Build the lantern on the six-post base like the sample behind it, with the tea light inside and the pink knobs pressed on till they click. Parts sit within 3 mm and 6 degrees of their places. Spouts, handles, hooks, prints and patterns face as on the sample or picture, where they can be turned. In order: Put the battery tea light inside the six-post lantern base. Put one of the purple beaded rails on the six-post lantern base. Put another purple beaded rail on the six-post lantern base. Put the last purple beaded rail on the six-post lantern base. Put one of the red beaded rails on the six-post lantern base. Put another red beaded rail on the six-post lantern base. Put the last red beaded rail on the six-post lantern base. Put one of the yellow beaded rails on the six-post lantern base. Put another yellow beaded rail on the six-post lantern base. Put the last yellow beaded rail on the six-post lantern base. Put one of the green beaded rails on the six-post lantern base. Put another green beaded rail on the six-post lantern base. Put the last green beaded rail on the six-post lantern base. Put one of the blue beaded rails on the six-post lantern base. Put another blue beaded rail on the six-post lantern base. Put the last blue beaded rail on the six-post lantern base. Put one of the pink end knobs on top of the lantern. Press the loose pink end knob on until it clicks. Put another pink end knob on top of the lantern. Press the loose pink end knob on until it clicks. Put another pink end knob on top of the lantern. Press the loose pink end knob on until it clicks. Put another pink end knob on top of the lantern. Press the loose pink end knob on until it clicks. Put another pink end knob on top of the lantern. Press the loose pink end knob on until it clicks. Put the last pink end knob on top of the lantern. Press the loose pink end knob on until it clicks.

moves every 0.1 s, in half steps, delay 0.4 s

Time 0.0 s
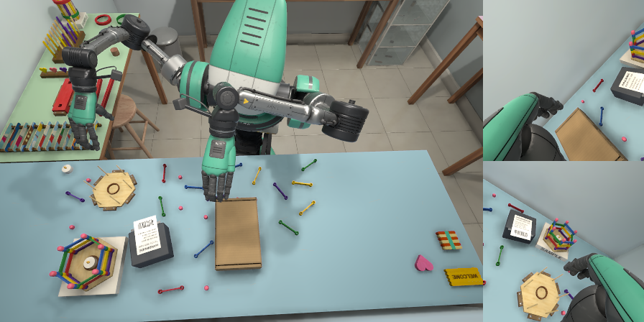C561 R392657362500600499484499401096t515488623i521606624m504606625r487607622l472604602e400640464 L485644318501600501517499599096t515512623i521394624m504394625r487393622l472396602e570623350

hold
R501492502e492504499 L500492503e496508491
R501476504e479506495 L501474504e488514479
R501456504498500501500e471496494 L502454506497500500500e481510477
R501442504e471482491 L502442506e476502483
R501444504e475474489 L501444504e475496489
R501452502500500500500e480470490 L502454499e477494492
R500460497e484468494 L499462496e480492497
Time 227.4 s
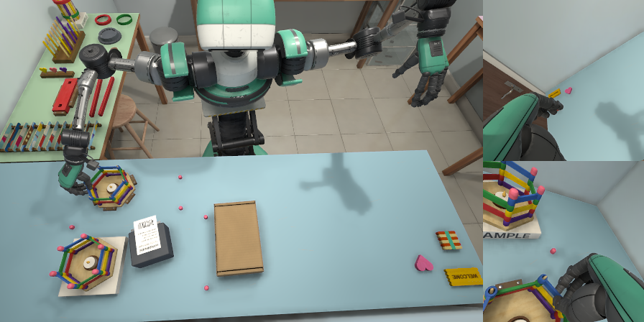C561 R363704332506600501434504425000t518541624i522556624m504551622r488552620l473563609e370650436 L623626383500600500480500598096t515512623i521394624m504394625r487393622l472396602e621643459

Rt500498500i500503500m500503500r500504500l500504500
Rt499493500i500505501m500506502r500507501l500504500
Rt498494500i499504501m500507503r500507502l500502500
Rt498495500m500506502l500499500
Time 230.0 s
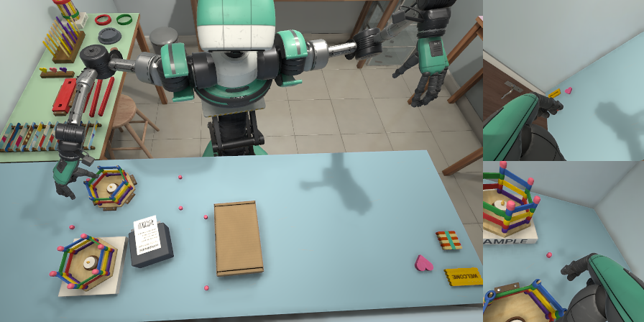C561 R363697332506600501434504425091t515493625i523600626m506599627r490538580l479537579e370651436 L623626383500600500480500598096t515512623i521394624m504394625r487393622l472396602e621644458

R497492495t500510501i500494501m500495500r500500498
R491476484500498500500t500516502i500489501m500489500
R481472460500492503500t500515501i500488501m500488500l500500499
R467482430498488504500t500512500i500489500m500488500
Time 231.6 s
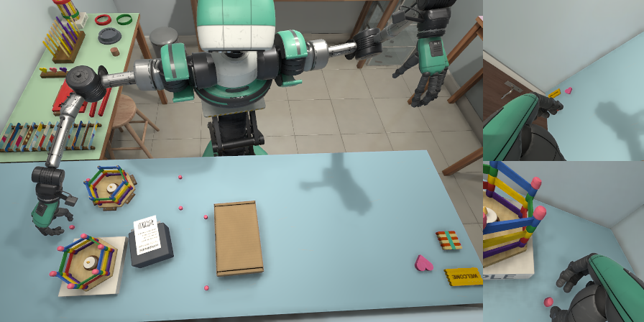C561 R348713301500600500447500415028t515526624i523570625m506569625r490540566l478539560e369650406 L623626383500600500480500598096t515512623i521394624m504394625r487393622l472396602e621644458

Rt500497501i500502500m500502500l500500501
R501502502i500501500m500501500
R501508502m500501501
R500518503
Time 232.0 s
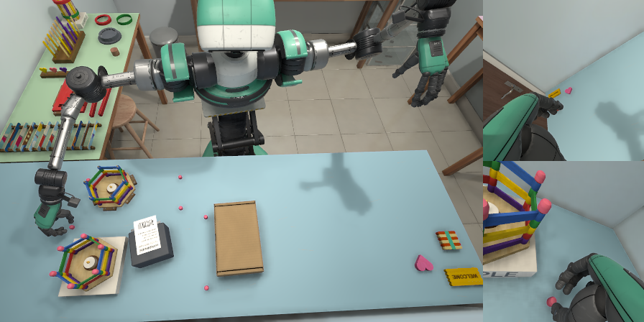C561 R348715301500600500448500415021t515530624i523565625m506565625r490540566l479539559e369650406 L623626383500600500480500598096t515512623i521394624m504394625r487393622l472396602e621644458

R500524503
R500526503
R500520500500502500500
R500512500
hold
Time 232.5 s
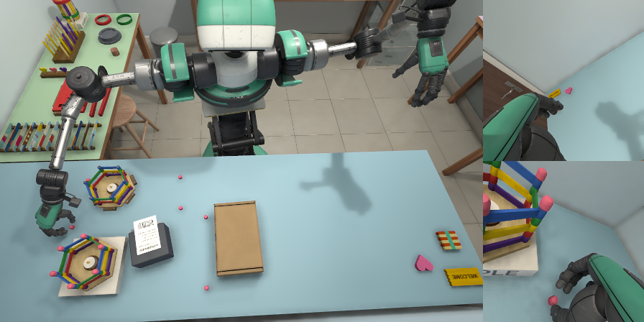C561 R348717302500600500448500414023t515528624i523566625m506566625r490540566l479539560e369650406 L623626383500600500480500598096t515512623i521394624m504394625r487393622l472396602e621644458

hold
R500500500
hold
hold
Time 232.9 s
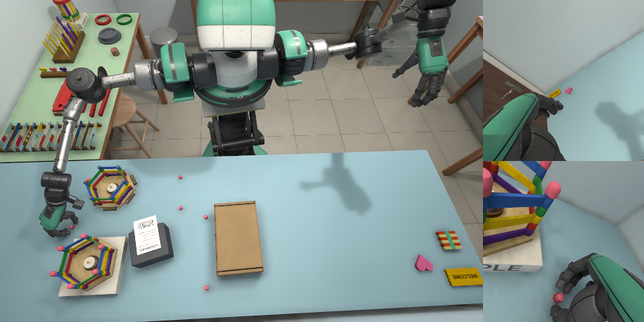C561 R348721302500600500447500415023t515528624i523566625m506566625r490540566l479539560e370650405 L623626383500600500480500598096t515512623i521394624m504394625r487393622l472396602e621644458

Rt500505500i500496500m500495500
hold
Ri500496500m500494500
Rt500504500i500496500m500494500
Rt500504500i500496500m500494500
Rt500504500i500496500m500494500
Rt500499500i500495500m500499499
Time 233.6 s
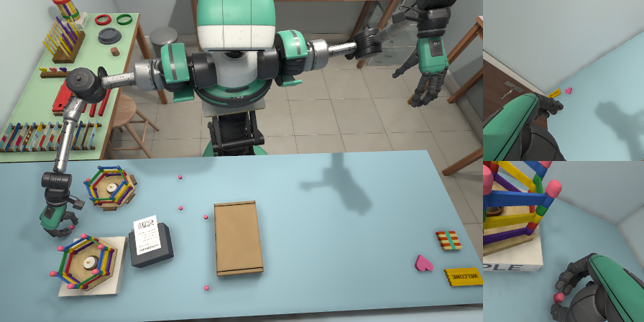C561 R348721302500600500447500415017t515531624i523563625m506563626r490540566l479539560e370650405 L623626383500600500480500598096t515512623i521394624m504394625r487393622l472396602e621644458

Rt500503499i500499500m500498499
Rt500508498i499498499m500497498r500500498l500500498
Rt501510498r500500497
Rt500507498l501500497
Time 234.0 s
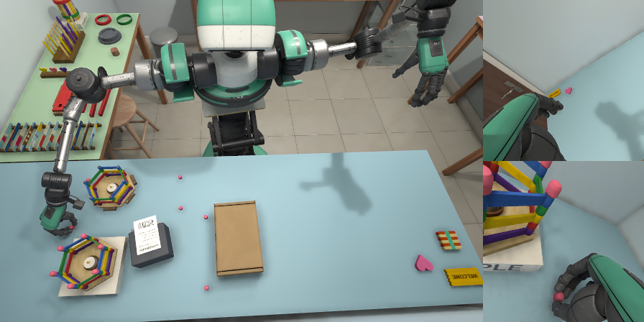C561 R348721302500600500447500415009t515534625i524560625m506557626r490540566l479539560e370650405 L623626383500600500480500598096t515512623i521394624m504394625r487393622l472396602e621644458

Ri500497499m499496499r500500497
Rt500506498i500496499r500500497l501501498
Rr500500497l500500498
Rt501507498r500500497l500500498
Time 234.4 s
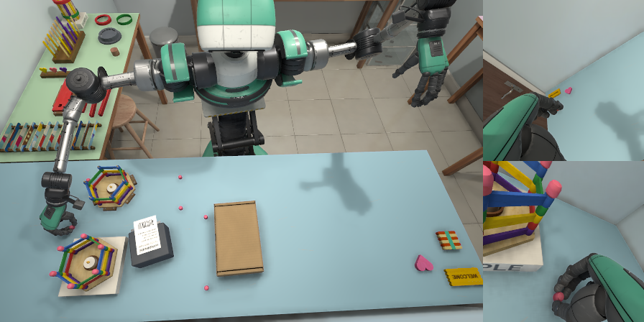C561 R348721302500600500447500415008t515535624i523559625m507556625r490540565l479539558e370650405 L623626383500600500480500598096t515512623i521394624m504394625r487393622l472396602e621644458

R501496502l500500498
R502480506i499496498r500501498l500501498
R504460512500498500500i499495498
R509440533500496500500r500501499l500501499e490498551
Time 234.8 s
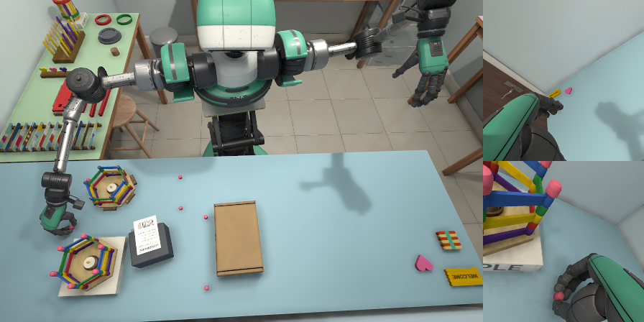C561 R348721302500600500447500415007t515535624i524559626m506555626r490540561l479540555e370650405 L623626383500600500480500598096t515512623i521394624m504394625r487393622l472396602e621644458

R518426556500492500500r500501499l500501499e491504573
R522424578500492500500t501508498e494502588
R524430589502490499500r499501498l500501499e500500596
R526438595502488499500e507500599
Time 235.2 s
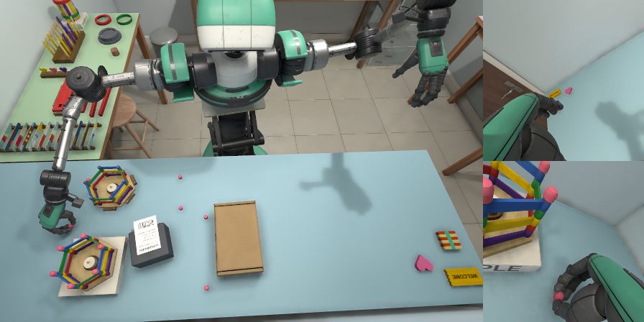C561 R348717303500600500448500415007t515535624i524559625m506555626r490541559l479540553e369650407 L623626383500600500480500598096t515512623i521394624m504394625r487393622l472396602e621644458

R528446593502488499500m500497498l500500499e513504597
R525460590502490499500
R523474580502490499500r500501499
R518492559
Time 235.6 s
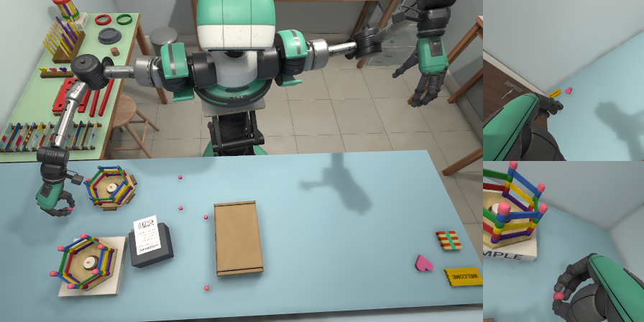C561 R352703317499600500452499412006t515536624i524559625m506555626r490542558l478541552e368650423 L623626383500600500480500598096t515512623i521394624m504394625r487393622l472396602e621644458

R511506536500496497500
R506510515
R501506504
hold
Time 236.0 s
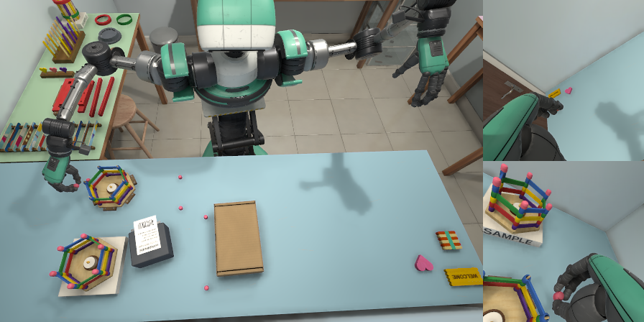C561 R357695334499600500459499409006t515536624i524559625m506555625r490542556l478542551e372650442 L623626383500600500480500598096t515512623i521394624m504394625r487393622l472396602e621644458

hold
hold
R498502501499500498500
R496506501
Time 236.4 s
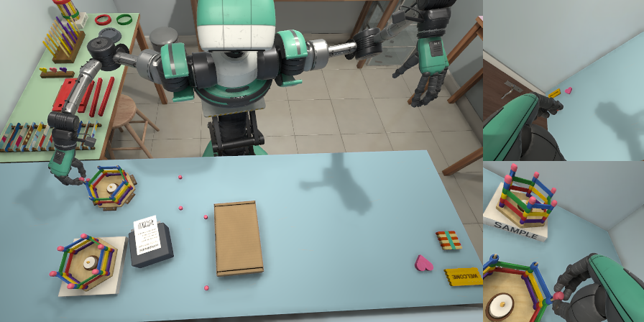C561 R359696339500600500460500408006t515536624i524559625m506555625r490543556l478542551e373650447 L623626383500600500480500598096t515512623i521394624m504394625r487393622l472396602e621644458

R496508501499500498500
R500508500
R500506500
R500508500
R500508500
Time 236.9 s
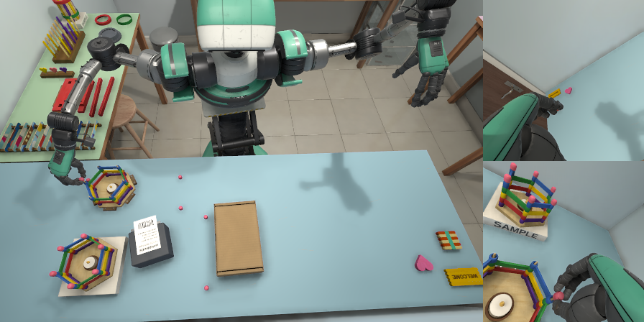C561 R358697339501600499460500408006t515536624i524559625m506555625r490543556l478542551e373651447 L623626383500600500480500598096t515512623i521394624m504394625r487393622l472396602e621644458

R500508500
Rt500508497i498494498m500498499
R500502500
hold
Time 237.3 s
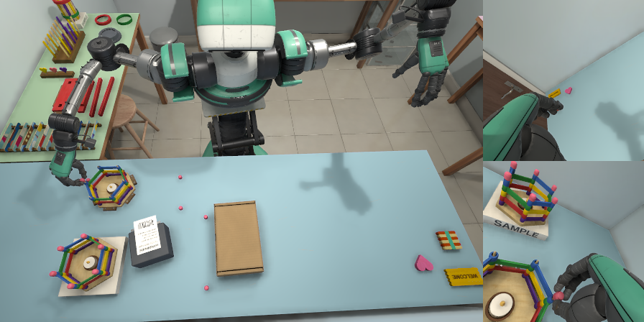C561 R358698339501600499460500408006t515536624i524559625m506555625r490543556l478542551e373651447 L623626383500600500480500598096t515512623i521394624m504394625r487393622l472396602e621644458

hold
hold
Rt501504499i500497499m500499500
Rt500500501i501500500m500499500
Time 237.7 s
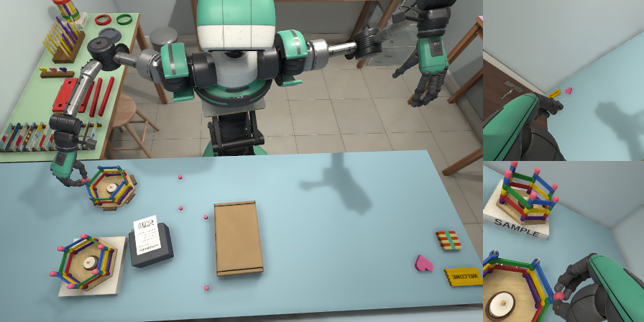C561 R358699339501600499460500408006t515536624i523559625m506555625r490543556l478542551e373651447 L623626383500600500480500598096t515512623i521394624m504394625r487393622l472396602e621644458

Rt500499500i500501500m500501500
Rt500499500i499502500m500502500
Rt500498499i499503500m500503500
Rt500497500i500503500m500503500
Rt500494500i500506500m500509500r500500503l501498502
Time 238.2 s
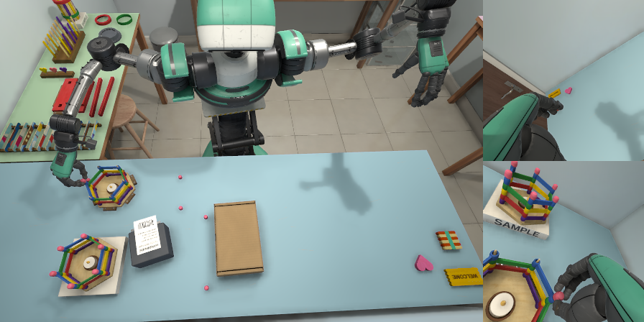C561 R358699339501600499460500408007t515535624i524559625m506556625r490543556l478542551e373651447 L623626383500600500480500598096t515512623i521394624m504394625r487393622l472396602e621644458

Ri500504500r500499504l501498503
Ri500502500r500498507l501498506
hold
R500494500r500500503l500500502
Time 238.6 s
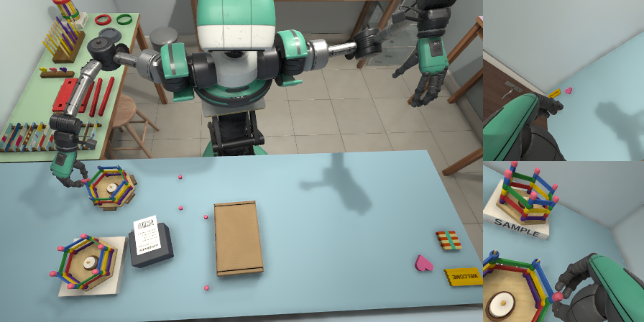C561 R358699339501600499460500408013t515533624i523563625m506558625r490543556l478542551e373651447 L623626383500600500480500598096t515512623i521394624m504394625r487393622l472396602e621644458

R500482500r500500502l500500502
R501474504r500500502e502506506
R501474512
R501482519r500500502l500500502
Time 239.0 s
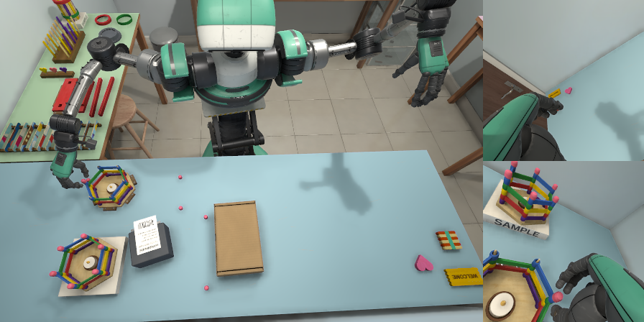C561 R358699339501600499460500408023t515528624i523566625m506566625r490541562l479539557e373651447 L623626383500600500480500598096t515512623i521394624m504394625r487393622l472396602e621644458

R501494526r500499501
R501502522
R501502512
Rl501500500
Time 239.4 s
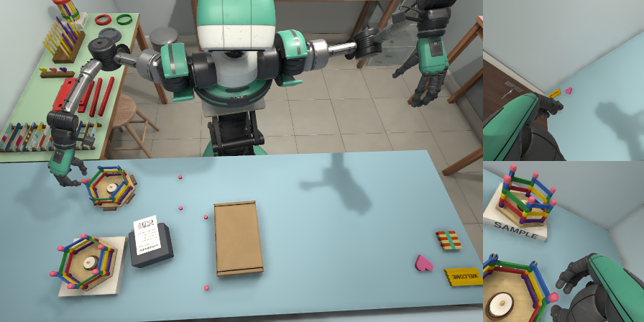C561 R359695340501600499460499408023t515528624i523566625m506566625r490541565l478539558e374651448 L623626383500600500480500598096t515512623i521394624m504394625r487393622l472396602e621644458

R500500500
hold
hold
R498502501
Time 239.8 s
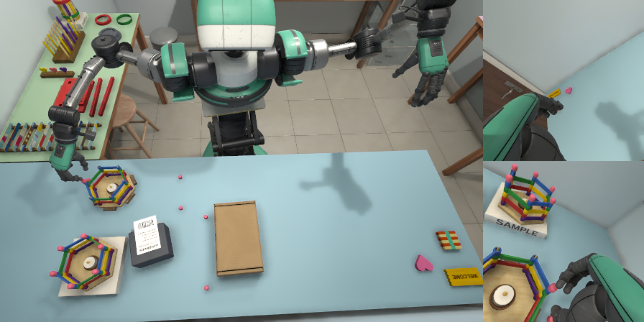C561 R359695344501600499460499408023t515528624i523566625m506566625r490540566l478539560e375651451 L623626383500600500480500598096t515512623i521394624m504394625r487393622l472396602e621644458

R498506501
R498510501
R500512500
R500514500
R501516502500500500500
R500516503i501502501
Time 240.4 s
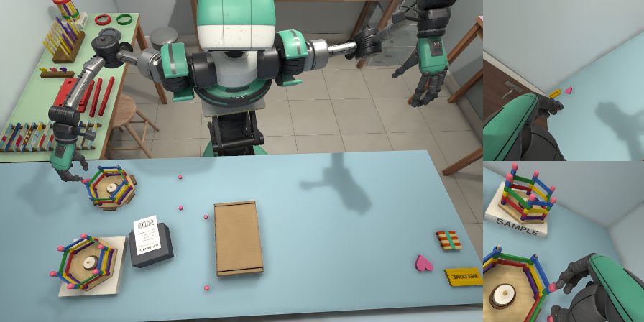C561 R359695344501600499460500408023t515528624i523566625m506566625r490540566l479539560e375651451 L623626383500600500480500598096t515512623i521394624m504394625r487393622l472396602e621644458

hold
Ri501503501
hold
hold
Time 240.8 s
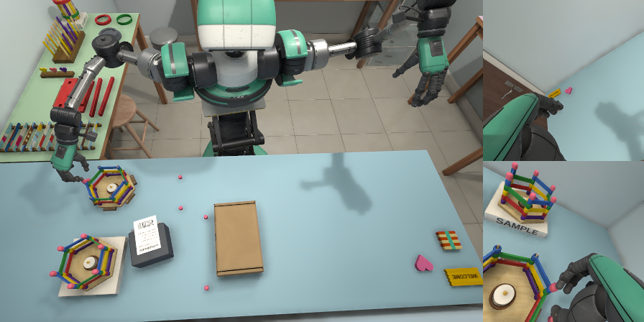C561 R359696344501600498460498408023t515528624i523565625m506566625r490540566l479539560e375651452 L623626383500600500480500598096t515512623i521394624m504394625r487393622l472396602e621644458

R500510500i501503501
R500504500i501503502
R500498500
R500492500
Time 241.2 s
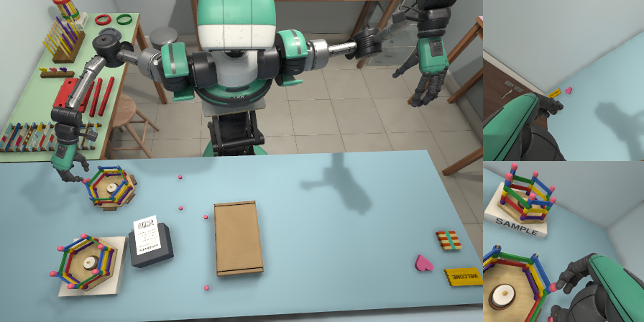C561 R358696344501600497460498408023t515528624i523565625m506566625r490540566l479539560e376651452 L623626383500600500480500598096t515512623i521394624m504394625r487393622l472396602e621644458

R494488502502498499500i501503501
R483488507500496500500i500500499
R471510514501492502500i499499499e504510509
R461536518501490502500i499498499
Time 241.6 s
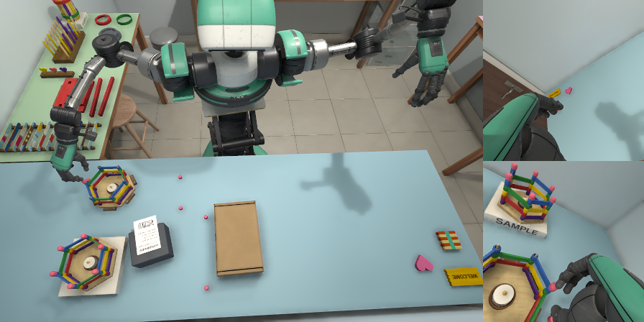C561 R358696344501600498460499408023t515528624i524566626m506566625r490540566l479539560e376651452 L623626383500600500480500598096t515512623i521394624m504394625r487393622l472396602e621644458

R461564518501490502500
R467574516501492502500
R481570511
R490558507e501510502
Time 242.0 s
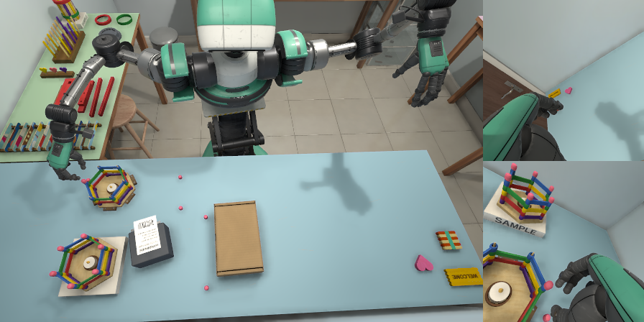C561 R356695345501600499463499407024t515528624i524567626m506566625r490540566l479539560e376652452 L623626383500600500480500598096t515512623i521394624m504394625r487393622l472396602e621644458

R495542503e499514496
R498526501
R500512500
hold
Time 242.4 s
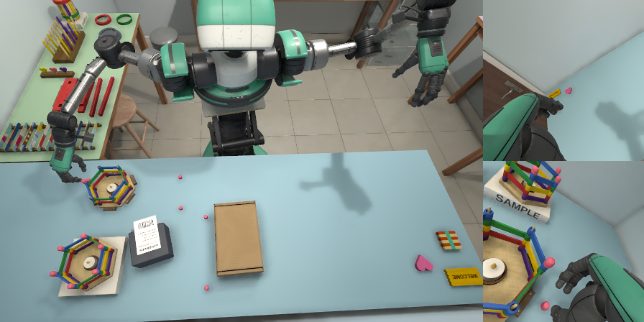C561 R349708348500600500468500405024t515528624i524566626m506566625r490540566l479539560e376653453 L623626383500600500480500598096t515512623i521394624m504394625r487393622l472396602e621644458

R500500500
hold
hold
R500508500
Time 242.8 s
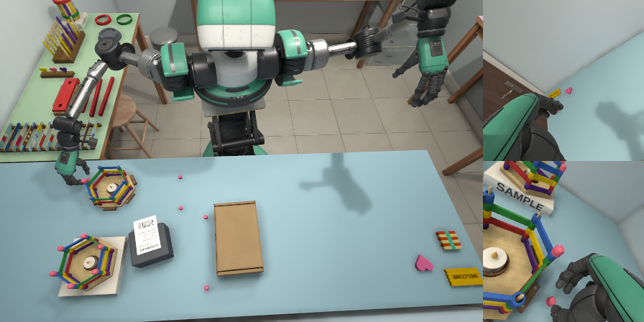C561 R348715349500600500468500405024t515528624i524566626m506566625r490540566l479539560e376655453 L623626383500600500480500598096t515512623i521394624m504394625r487393622l472396602e621643458

R500518500
R500526500
R500526500500498500500
R500520500
R500512500
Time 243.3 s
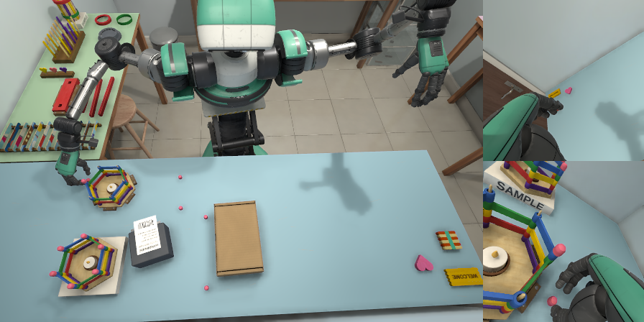C561 R349716349500600500468500405024t515528624i524566626m506566625r490540566l479539560e376655453 L623626383500600500480500598096t515512623i521394624m504394625r487393622l472396602e621643458

hold
hold
hold
Rt500504500i500495500m500495500
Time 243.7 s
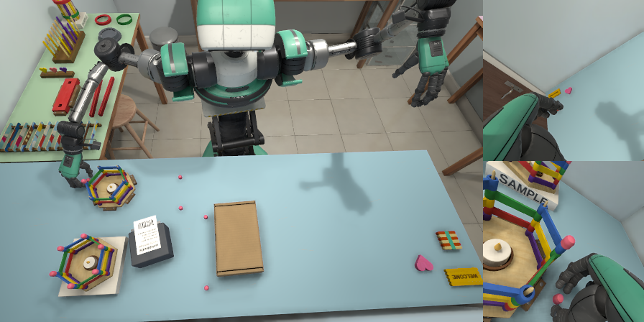C561 R348721349500600500469500405024t515528624i524566626m506566625r490540566l479539560e376655452 L623626383500600500480500598096t515512623i521394624m504394625r487393622l472396602e621643458

hold
Rt500504500i500494500m500495500
Rt500504500i500494500m500495500
Rt500504500i500494500m500495500
Rt500504500i500494500m500495500
Rt500499500i500494500m500494500
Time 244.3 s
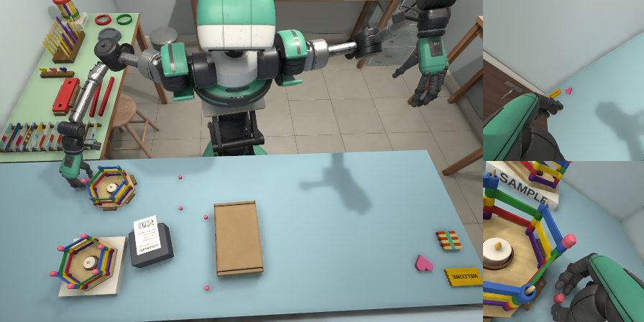C561 R348721349500600500469500405018t515530624i524563626m506563626r490540566l479539560e376655452 L623626383500600500480500598096t515512623i521394624m504394625r487393622l472396602e621643458

Rt501503499i500498499m500498499l500500499
Rt501509497i499497498m500498498r500501498l500500498
Rt501512497r500500497l501500497
Ri499496498m500496498r500500497
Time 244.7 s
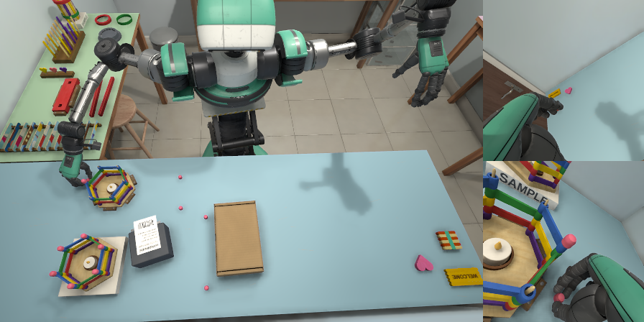C561 R348721349500600500469500405009t515533625i524557626m506558626r490540566l479539560e376655452 L623626383500600500480500598096t515512623i521394624m504394625r487393622l472396602e621643458

Rr500500497l501501497
Rt501507498i499494498r500500497
Rt501508498r500500497l500500498
Rr500500497l500500498
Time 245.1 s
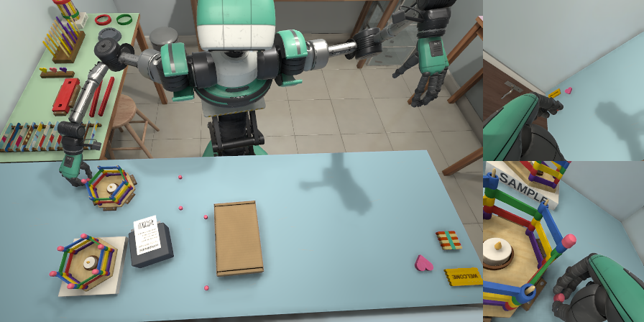C561 R348721349500600500469500405007t515534624i524556626m506557625r490540564l479539558e376655452 L623626383500600500480500598096t515512623i521394624m504394625r487393622l472396602e621643458

R500498500
R500486500r500501497l500501498
R500468500
R502440496e502492506
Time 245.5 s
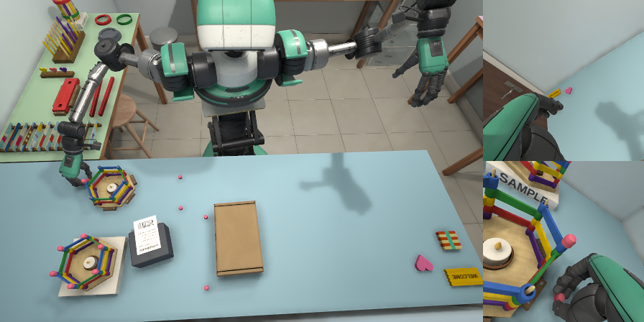C561 R348721349500600500469500405007t515535624i524556625m506557625r490540561l479540555e376655452 L623626383500600500480500598096t515512623i521394624m504394625r487393622l472396602e621643458

R507414490500498500500r500501499l500501498e499490498
R518398480500494500500e495490489
R527396469503490500500e488490477
R539406452500484500500t502509497r499501499
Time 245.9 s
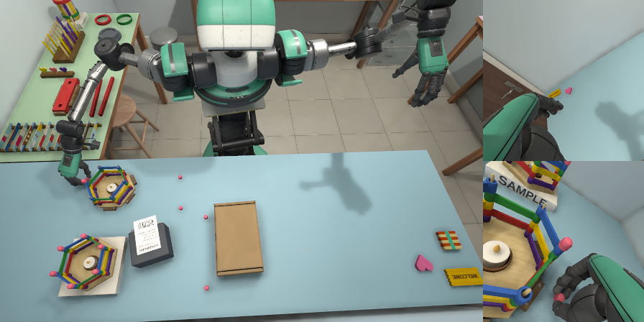C561 R348718349500600500469500405007t515534624i524555625m506557625r490541558l479540553e376655453 L623626383500600500480500598096t515512623i521394624m504394625r487393622l472396602e621643458

R551422437500480500500
R561454424500476500500
R567484418502476499500
R557514429502478499500
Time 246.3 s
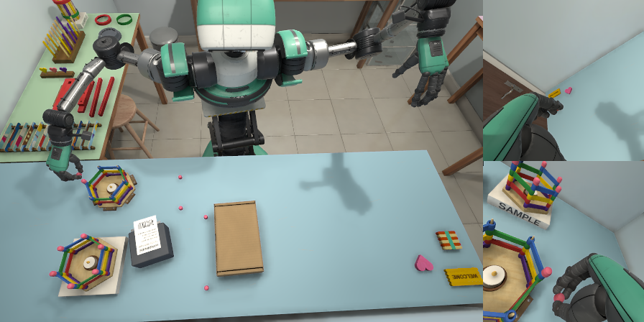C561 R351700345500600500472500404007t515534624i524555625m506557625r490542557l478541551e375653451 L623626383500600500480500598096t515512623i521394624m504394625r487393622l472396602e621644458

R541530448500484500500
R520534473e496506481
R509528491497496500500
R500516500
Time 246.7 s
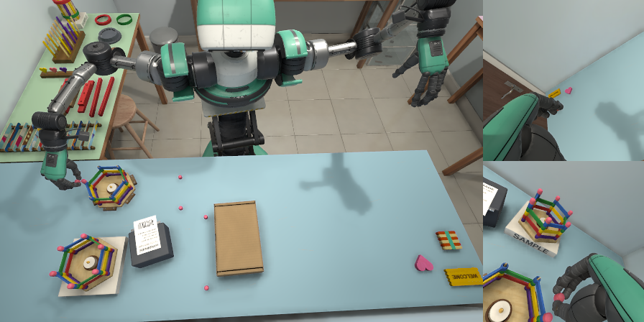C561 R363689331500600500487500401007t515535624i524556625m506557625r490542556l478541551e371650439 L623626383500600500480500598096t515512623i521394624m504394625r487393622l472396602e621644458

hold
hold
hold
R500502500
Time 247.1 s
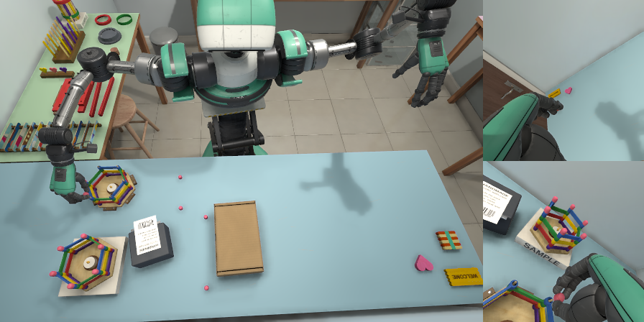C561 R369695324500600500495500400007t515535624i524556625m506557625r490542556l478541551e369651432 L623626383500600500480500598096t515512623i521394624m504394625r487393622l472396602e621644458

R502504499498500501500
R502506499
R500508500
R498508501
R498508501
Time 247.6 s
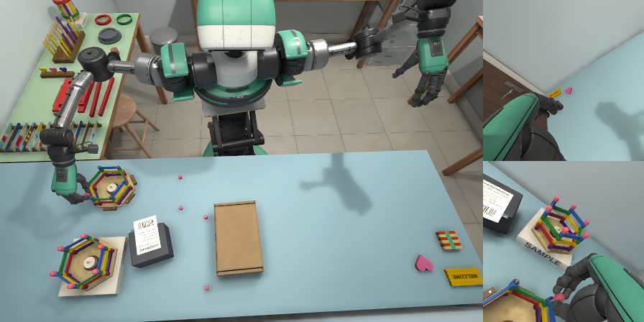C561 R369696324500600500495500400007t515535624i524556625m506557625r490542556l478541551e369651432 L623626383500600500480500598096t515512623i521394624m504394625r487393622l472396602e621644458

R500508500
R500508500
R500506500
R500502500
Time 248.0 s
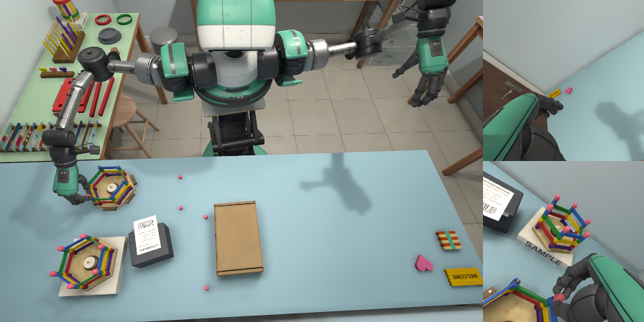C561 R369697324500600499495499400007t515535624i524556625m506557625r490542556l478541551e369651433 L623626383500600500480500598096t515512623i521394624m504394625r487393622l472396602e621644458

hold
hold
Rt501504499i499498499m500498499
Rt499500500i500499500m500499500
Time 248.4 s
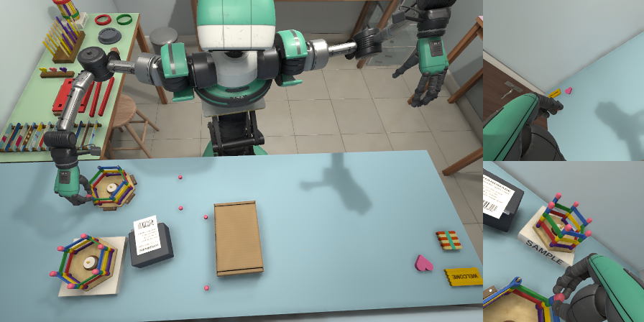C561 R369699324500600499495499400007t515535624i524556625m506557625r490542556l478541551e369651433 L623626383500600500480500598096t515512623i521394624m504394625r487393622l472396602e621644458

Rt500499500i500501500m500501500
Rt500499500i500502500m500502500
Rt500498500i500503500m500503500
Rt500497500i500503500m500503500
Rt500494500i500508500m500507500r500500503l500500502
Rt500496500r500499504l500499503
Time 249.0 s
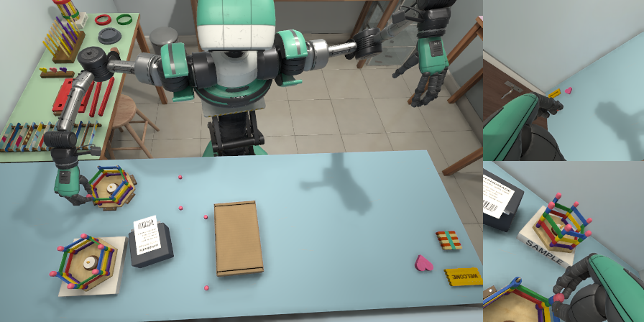C561 R369699324499600499495499400009t515533624i525556626m506558626r490542556l478541551e369651433 L623626383500600500480500598096t515512623i521394624m504394625r487393622l472396602e621644458

Ri499506500r501497505l501498506
Rr500499506l500499503
hold
Rr500501503l500500502
